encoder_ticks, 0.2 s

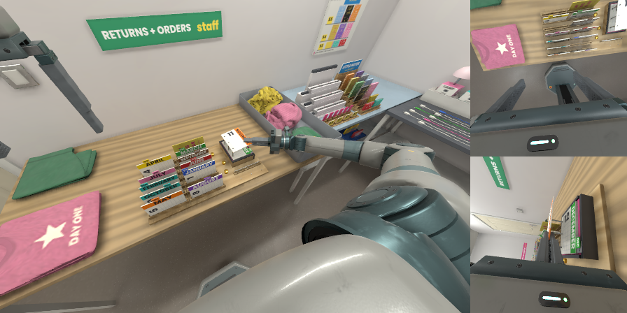R joints 21 69 -48 93 0 35 -34, 611 -355 926, 61 78 -12, -3 -13 -99, 2. L joints 122 37 -85 112 -56 102 -100, 461 154 1280, 0 0 -100, 0 -100 0, 128. Torso joints 740. Base. Camera 123 -38 1463, 59 -31 -75, -46 -89 0
2285,2836,1505,3109,2050,2442,1657,2,3439,2468,1086,3322,1409,3210,912,128,740,0,0,2048

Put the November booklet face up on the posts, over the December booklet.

2295,2838,1489,3110,2035,2430,1673,0,3438,2467,1086,3321,1409,3211,911,128,740,0,0,2048
